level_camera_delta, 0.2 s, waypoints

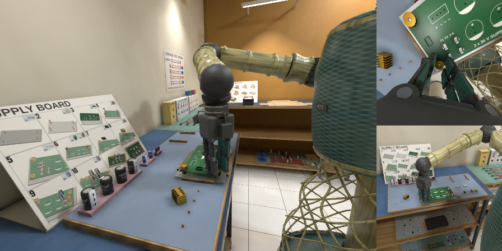R 70 234 462, 0 100 0, 91 0 41, 23. Base. Camera 300, -1 24 97, 100 5 0

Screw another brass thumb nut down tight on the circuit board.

R501500499500473500505 B500500500
